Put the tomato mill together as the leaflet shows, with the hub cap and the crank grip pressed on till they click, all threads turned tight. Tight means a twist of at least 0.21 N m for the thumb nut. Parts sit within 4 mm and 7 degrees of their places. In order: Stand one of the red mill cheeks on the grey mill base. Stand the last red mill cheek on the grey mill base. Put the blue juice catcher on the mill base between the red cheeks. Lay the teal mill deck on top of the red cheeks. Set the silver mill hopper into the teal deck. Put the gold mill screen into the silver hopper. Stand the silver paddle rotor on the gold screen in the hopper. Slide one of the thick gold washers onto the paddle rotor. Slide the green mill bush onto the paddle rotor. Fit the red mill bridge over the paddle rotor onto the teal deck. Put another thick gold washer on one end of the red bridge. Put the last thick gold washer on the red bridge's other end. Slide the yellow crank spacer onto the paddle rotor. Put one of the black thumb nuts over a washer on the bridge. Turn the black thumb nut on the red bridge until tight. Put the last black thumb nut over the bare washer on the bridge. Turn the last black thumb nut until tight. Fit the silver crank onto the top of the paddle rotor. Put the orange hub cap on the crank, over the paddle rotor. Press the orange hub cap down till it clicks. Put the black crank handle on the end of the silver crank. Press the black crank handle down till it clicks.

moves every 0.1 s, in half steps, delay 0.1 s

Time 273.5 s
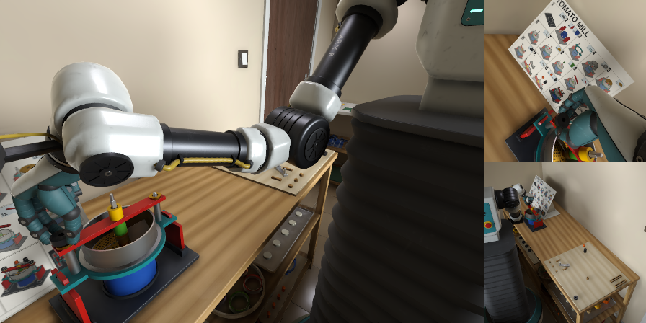C525 R432562316501600500409501541022t515528624i524564626m507565625r490542556l478542551e523530346

R502494501502600501500
R504494502502596501500
R502494501500588500500
R504494502500566500500
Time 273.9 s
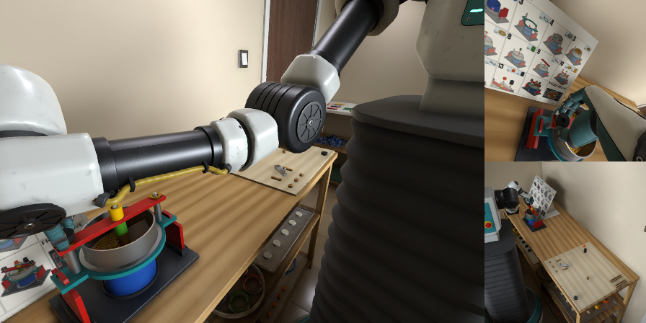C525 R432562316501600500455501589022t515528624i524564626m507565625r490542556l478542551e513516334

R504494502500542500500
R506494502500520500500t501507498i499496499m500496499
Rt501500500i500501500m500499500
R504494500499496502500t500498500i500502500m500502500
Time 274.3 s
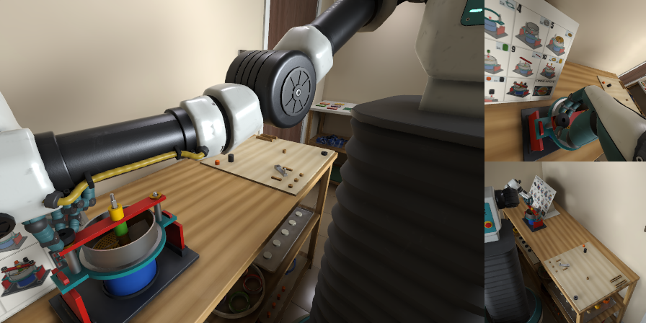C525 R432562317501600500473501596023t514527624i524565626m507566625r490542556l478542551e509509331

R503494499500490500500t500496500i500504500m500504500
R503496499500474500500t500494500i500508500m500508500r500499502l500499501
R503498499500448500500t500494500m500505500r500497503l501498505
R504500500500420500500t500497500i500504500r500499506l500499504
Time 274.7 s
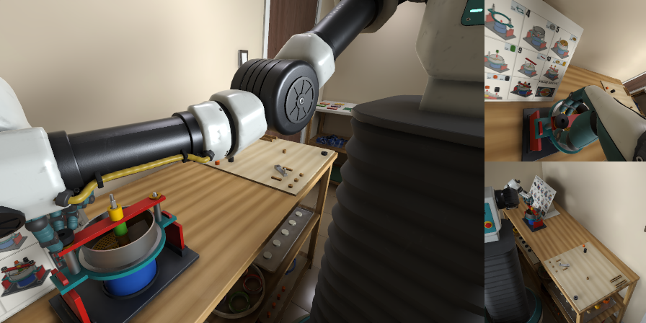C525 R432562316501600500455501589036t515521624i524572626m507572625r490541558l478541552e513516334

R504498502500402500500r500500504l501498504
R504496502500390500500r500499503l500499504
R502496501500388500500r500500502l501499504
R502496501499388502500r500500502
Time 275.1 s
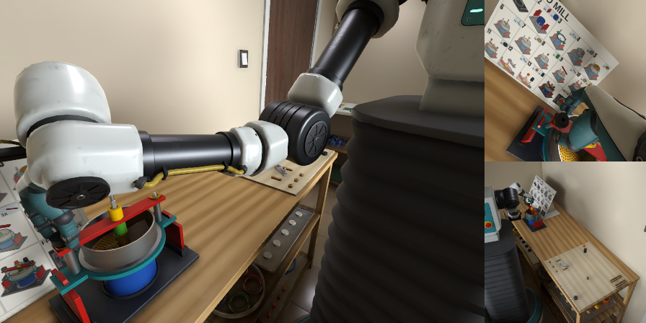C525 R432562317501600500406501535038t515520624i524573626m507572625r490539563l479539558e523531347

R503496499499386502500r500500502
R503496499500386500500r500500502l500500501
R501496498500386500500
R501498498498386499500r500501501
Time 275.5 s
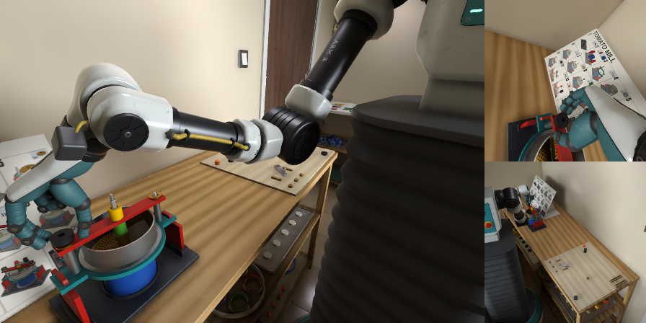C525 R432562316500600501416501447038t515520624i524573626m507572625r490540565l479539560e521535364

R503496499498388499500
R503494499498394499500r500500501
R503494499498408499500
R503494499499430497500
